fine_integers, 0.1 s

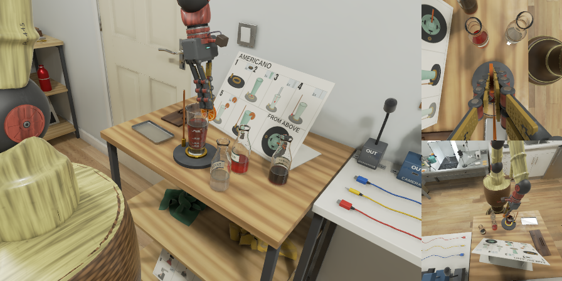R 540 9 202, -1 -24 -97, -100 3 0, 5. Base. Camera -89 -466 535, 70 51 -50, 61 -79 6
53997,937,20234,20545,-21251,2496,541,0,0,0

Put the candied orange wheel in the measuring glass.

53967,993,19893,20552,-21259,2499,0,4,-3,1
